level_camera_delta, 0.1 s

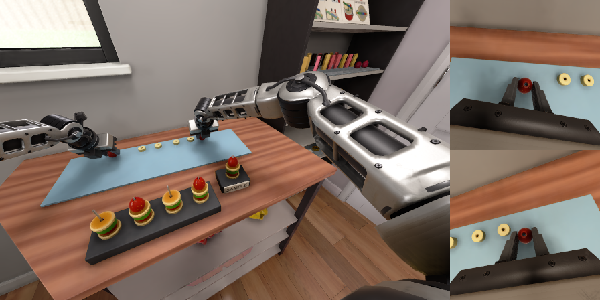R -104 347 582, -20 79 57, 94 -1 34, 28. L -436 348 458, -13 80 59, 98 0 21, 29. Base. Camera 388, 0 59 81, 100 0 0

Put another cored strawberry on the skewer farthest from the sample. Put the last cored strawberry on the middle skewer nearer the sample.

R497483450499497500499 L524483458500510500499 B500500500
